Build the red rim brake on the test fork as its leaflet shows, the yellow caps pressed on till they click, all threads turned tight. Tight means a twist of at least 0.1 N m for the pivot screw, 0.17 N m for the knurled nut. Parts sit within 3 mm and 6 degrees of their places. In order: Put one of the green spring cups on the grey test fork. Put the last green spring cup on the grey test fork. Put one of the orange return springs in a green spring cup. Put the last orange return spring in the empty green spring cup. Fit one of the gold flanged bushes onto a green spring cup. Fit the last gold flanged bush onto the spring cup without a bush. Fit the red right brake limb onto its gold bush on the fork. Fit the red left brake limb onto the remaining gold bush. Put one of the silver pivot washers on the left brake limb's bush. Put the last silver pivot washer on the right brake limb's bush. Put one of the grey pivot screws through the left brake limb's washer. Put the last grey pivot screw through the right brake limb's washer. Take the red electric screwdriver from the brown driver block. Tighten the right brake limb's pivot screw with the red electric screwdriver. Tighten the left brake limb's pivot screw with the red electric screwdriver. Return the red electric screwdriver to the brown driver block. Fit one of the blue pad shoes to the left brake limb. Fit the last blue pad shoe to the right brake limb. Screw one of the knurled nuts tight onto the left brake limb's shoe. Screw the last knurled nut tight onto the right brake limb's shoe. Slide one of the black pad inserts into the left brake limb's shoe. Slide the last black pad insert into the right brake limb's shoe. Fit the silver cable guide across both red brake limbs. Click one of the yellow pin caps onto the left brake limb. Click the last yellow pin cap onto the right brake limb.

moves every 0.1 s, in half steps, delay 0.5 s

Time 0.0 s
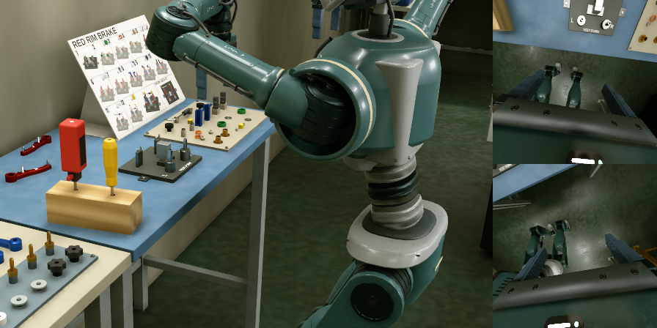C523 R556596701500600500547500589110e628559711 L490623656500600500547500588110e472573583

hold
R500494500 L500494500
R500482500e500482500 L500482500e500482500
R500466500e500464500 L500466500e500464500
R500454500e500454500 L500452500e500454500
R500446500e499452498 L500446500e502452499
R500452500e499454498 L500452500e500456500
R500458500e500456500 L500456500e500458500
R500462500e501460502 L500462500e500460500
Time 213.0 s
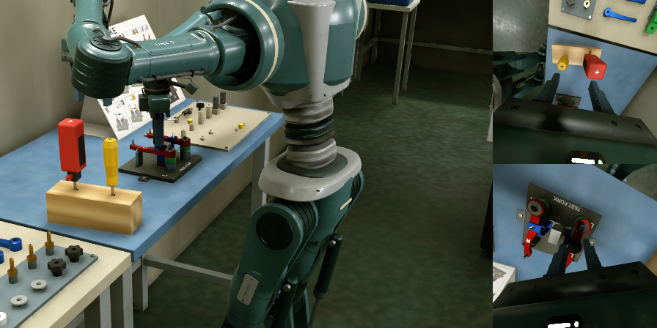C523 R454662672501600501533501406031e494590732 L430614604500600500407500537056e448576533

R500502500499392498500
R500500500499392498500e497484497
R500500500500392500500
R500498500498392501500
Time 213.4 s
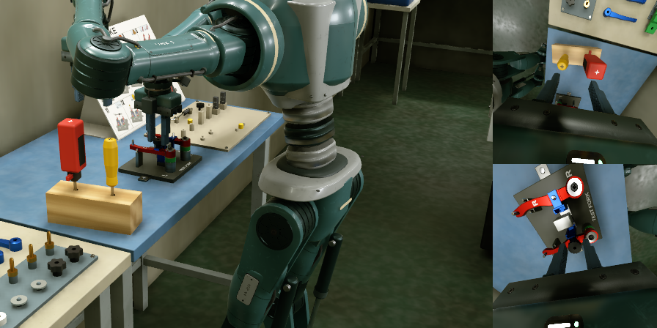C523 R454662672500600501591500458031e494588732 L430614604500600500407500537056e448576533

R500500500500392500500
R500500500500392500500
R499500498500392500500
R500500500499392498500
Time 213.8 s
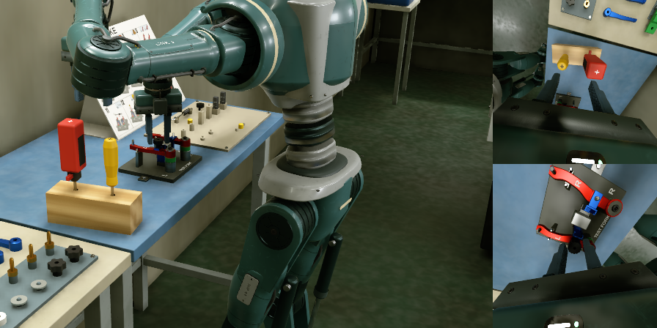C523 R454662672500600501589500545031e493585732 L430614604500600500407500537056e448576533

R500500500500392500500
R500500500500400500500
R500500500500436500500
R500500500500476500500
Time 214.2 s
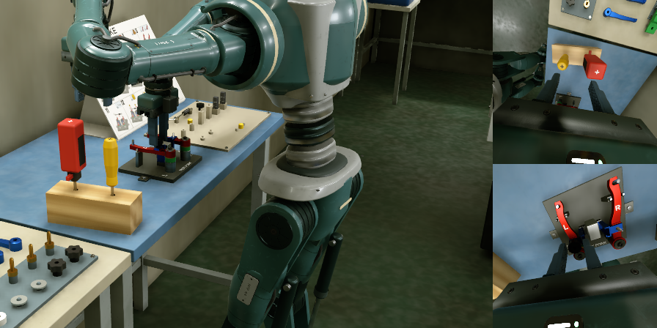C523 R454662672500600500539500592031e493584732 L430614604500600500407500537056e448576533

hold
R500500500500500500469
hold
hold
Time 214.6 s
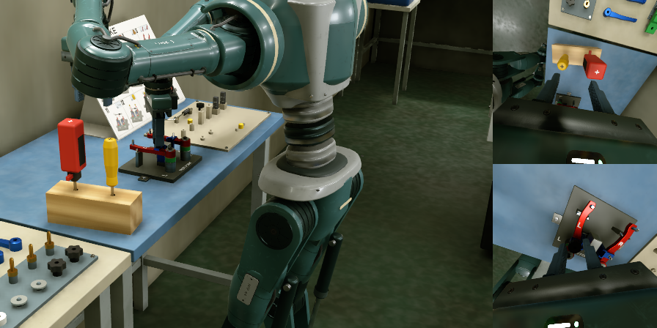C523 R454662672500600500466500594031e493583732 L430614604500600500407500537056e448576533

hold
hold
hold
R500500500500544500500
